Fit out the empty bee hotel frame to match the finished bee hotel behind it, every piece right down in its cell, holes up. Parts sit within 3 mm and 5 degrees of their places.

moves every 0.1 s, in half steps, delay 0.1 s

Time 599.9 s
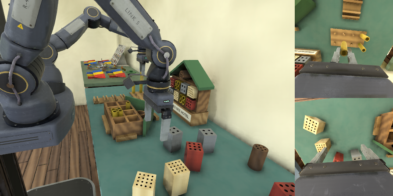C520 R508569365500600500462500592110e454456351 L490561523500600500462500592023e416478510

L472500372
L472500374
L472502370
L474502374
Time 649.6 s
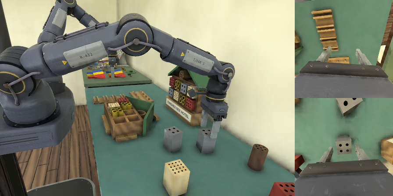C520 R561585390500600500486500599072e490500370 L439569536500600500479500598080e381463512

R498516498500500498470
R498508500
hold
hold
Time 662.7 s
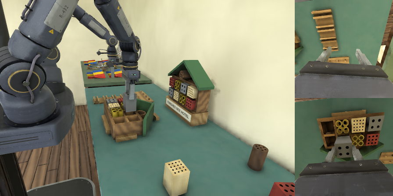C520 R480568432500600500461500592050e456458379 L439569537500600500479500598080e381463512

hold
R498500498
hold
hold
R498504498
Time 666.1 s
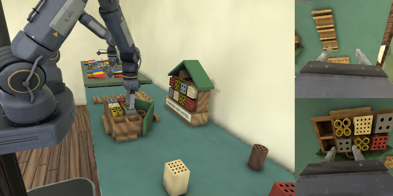C520 R481577431500600500462500593054e460462384 L439569537500600499479501598080e381463512

R531490436
R542498414
R549502398
R553502387
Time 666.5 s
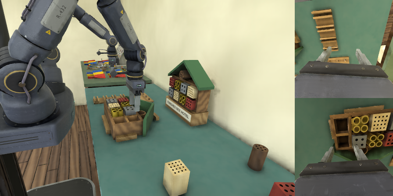C520 R488575415500600500462500593072e459459373 L439569537500600499479501598080e381463512

R553502383
R555502383
R557500384
R555500385
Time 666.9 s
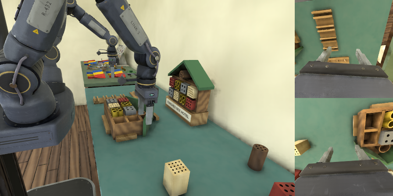C520 R500575390500600500462500593072e459459358 L439569536500600499479501598080e381463512

R553502387
R553502387
R555502385e510520453
R552502389e511524455
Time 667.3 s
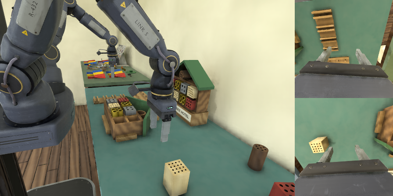C520 R512575365500600500462500593072e460461347 L439569536500600499479501598080e381463512

R543502408498498500500
R534502427
R524504451500500500500
R515508468
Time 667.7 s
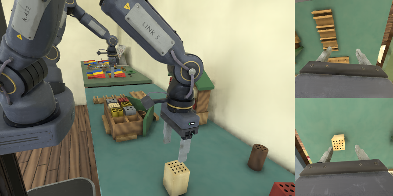C520 R521575346500600500461500592072e462466339 L439569536500600500479501598080e381463512

R507522481
R504534490
R501534496
R498526498
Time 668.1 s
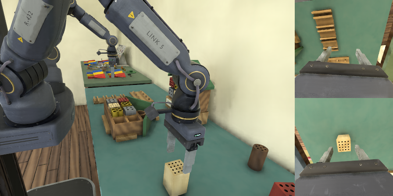C520 R523580342499600500461500592072e465469337 L439569536500600500479500598080e381463512

R498514500
hold
hold
hold
R498506500
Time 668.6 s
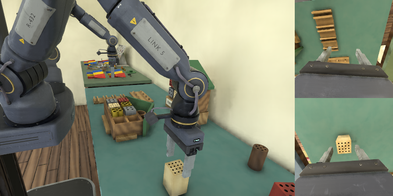C520 R523583342500600500461500592072e467471337 L439569536500600500479500598080e381463512

R498512500
R498522498
R500528498
R500524500
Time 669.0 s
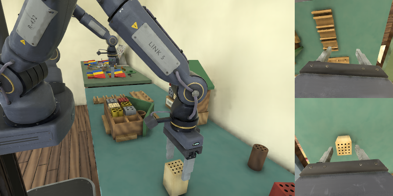C520 R523586342500600500461500592072e468472337 L439569536500600500479500598080e381463512

R500516500500500500470
R498508500
hold
hold
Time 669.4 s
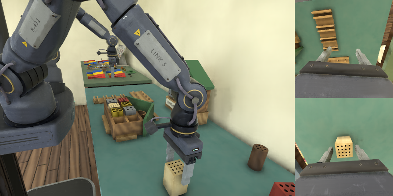C520 R523589342499600500462500592072e470474337 L439569536500600500479500598080e381463512

hold
hold
R500498500
R498490500
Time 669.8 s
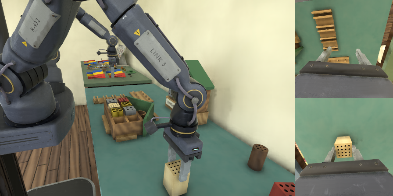C520 R523589342499600500461500592050e470474337 L439569536500600500479500598080e381463512

R498476502
R495452507500500500490
R489430518
R477416541
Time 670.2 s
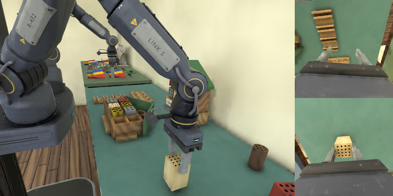C520 R523581343500600500461500592050e467471338 L439569536500600500479500598080e381463512

R465416565
R455428588500500500500
R447442605
R442466610
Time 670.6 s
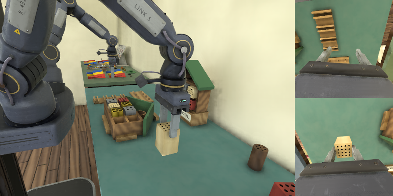C520 R515564359500600500462500592050e456460342 L439569536500600500479500598080e381463512

R441484616
R441496616
R438500618
R439502616
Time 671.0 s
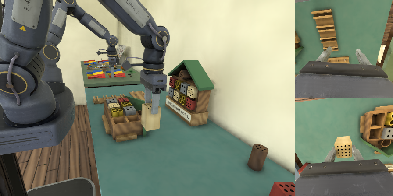C520 R502560385500600499462500592050e451455349 L439569536500600500479500598080e381463512

R444502610
R450500597
R456502584e513504534
R468506562
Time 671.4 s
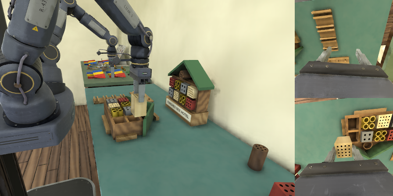C520 R491560408500600499462500592050e452454359 L439569537500600500479500598080e381463512

R477514543
R486528524
R492540513
R495538503
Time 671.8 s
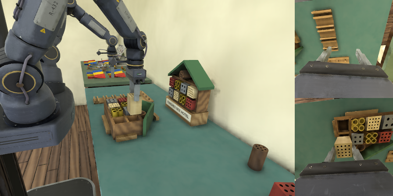C520 R487565417500600500462500592050e455456365 L439569537500600500479500598080e381463512

R498528500
hold
R500504498
hold
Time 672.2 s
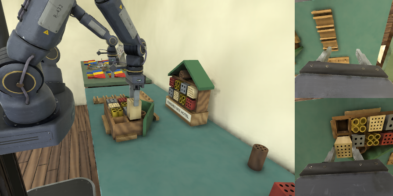C520 R487570418500600500462500592050e458458368 L439569536500600500479500598080e381463512

hold
R498502500
R496506499
R496510497
R498512498
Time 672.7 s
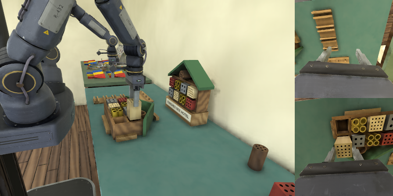C520 R486571418500600500462500592050e458458368 L439569537500600500479500598080e381463512

R498512498
R498512498
R498512500
hold
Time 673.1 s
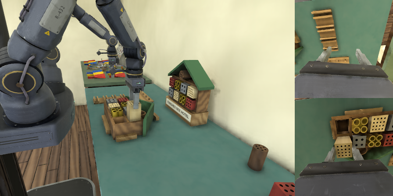C520 R486573417500600500462500592050e460459369 L439569537500600500479500598080e381463512

hold
R498502498
R500510498
R500522498
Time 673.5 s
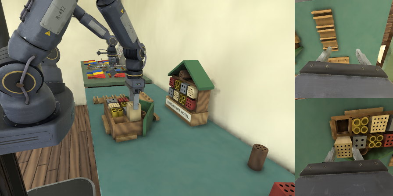C520 R486574417500600500461500592050e460459370 L439569536500600500479500598080e381463512

R500538498
R498550498
R498550500
R498538500
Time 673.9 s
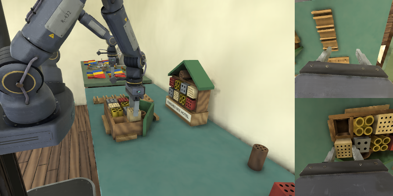C520 R486583417499600500462500592050e464463373 L439569537500600500479500598080e381463512

R498522500
R498510498500500500514
R498504498500500500505
hold
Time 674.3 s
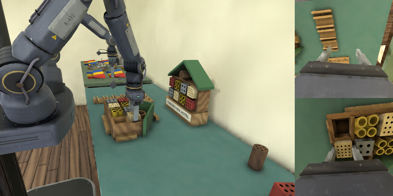C520 R486587417500600500462500592050e466465376 L439569537500600500479500598080e381463512

hold
R498502500
R497492504
R500478500
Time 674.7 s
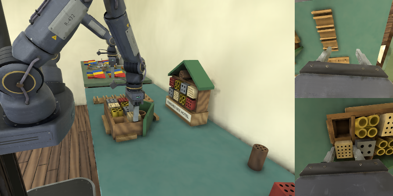C520 R486587417499600500462500592055e466465376 L439569537500600499479501598080e381463512

R500460498
R501450492
R511458480500504500500
R524474461500508500517
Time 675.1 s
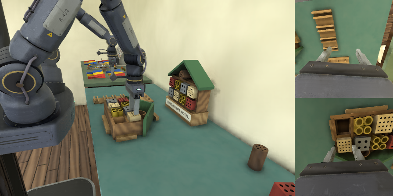C520 R487577416500600500462500592055e462461372 L439569537500600499479501598080e381463512

R540490440500510500500
R553498421500512500500
R562502407500516500500
R570502396500518500500
